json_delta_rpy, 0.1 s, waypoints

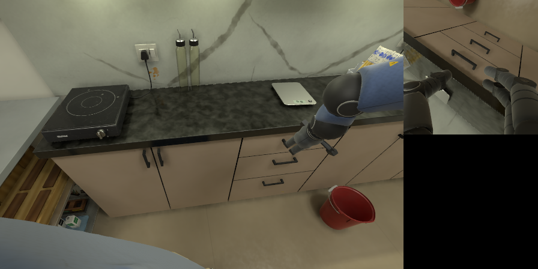R 733 -23 855, 60 7 -79, -71 49 -50, 65, tips 0 -51 177, 15 37 178, -15 37 178. Base. Camera 123 42 1363, 58 39 -71, 55 -83 0

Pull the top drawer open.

{"arm": {"position": {"x": 23.5, "y": -34.0, "z": -29.6}, "rotation": {"roll": -2.8, "pitch": -5.5, "yaw": 9.6}, "grip": 0.29, "thumb": {"thumb_x": 0.0, "thumb_y": 15.5, "thumb_z": 0.0}, "index": {"index_x": 0.0, "index_y": -8.5, "index_z": 0.0}, "middle": {"middle_x": 0.0, "middle_y": -8.5, "middle_z": 0.0}}, "base": {"forward": -0.3, "left": 0.4, "turn_left": 0.0}}
